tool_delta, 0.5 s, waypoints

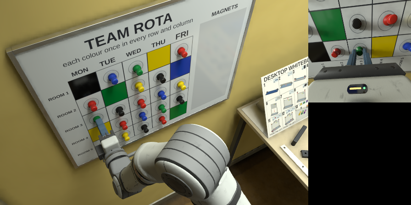R -203 733 504, -45 0 89, 0 100 0, 20. Camera 1880, -3 78 63, 100 4 0

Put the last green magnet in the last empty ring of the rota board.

R500500505500500500513
